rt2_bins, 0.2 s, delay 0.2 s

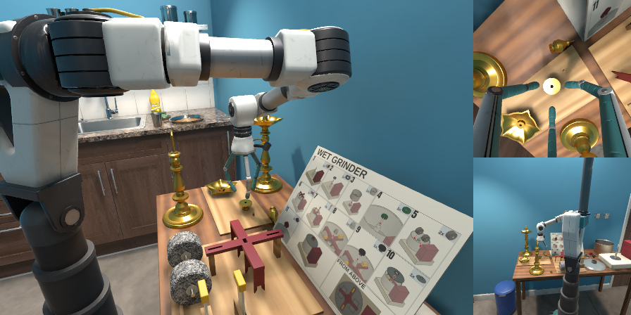R 465 -288 84, 0 0 -100, -87 50 0, 63, tips 0 -38 199, 33 19 200, -33 19 199. Base. Camera -297 -559 509, 87 34 -35, 34 -94 -5

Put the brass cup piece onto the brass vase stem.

0 128 128 128 128 128 128 162 128 128 128 128 128 128 128 128 128 128 128 128
